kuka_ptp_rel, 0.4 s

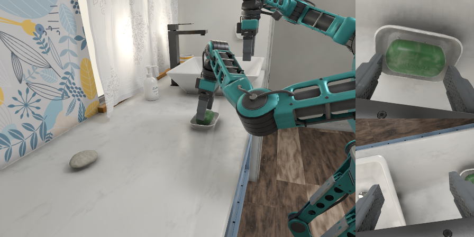R joints 113 45 -88 104 -70 103 -118, 412 -186 212, 0 0 -100, 0 100 0, 94. L joints 70 5 -61 77 52 -104 58, 532 -1 51, 21 0 -98, 0 100 0, 88. Torso joints 189. Camera 318 737 371, 36 -84 -41, -93 -37 -6

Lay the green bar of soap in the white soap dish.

R: PTP_REL {A1 0.09, A2 -0.06, A3 0.04, A4 -0.23, A5 0.06, A6 0.15, A7 -0.13}
L: PTP_REL {A1 9.48, A2 6.72, A3 -5.48, A4 10.41, A5 14.24, A6 -2.17, A7 8.86}
L: GRIP(94.0)
SET_torso({t1 -1.3})
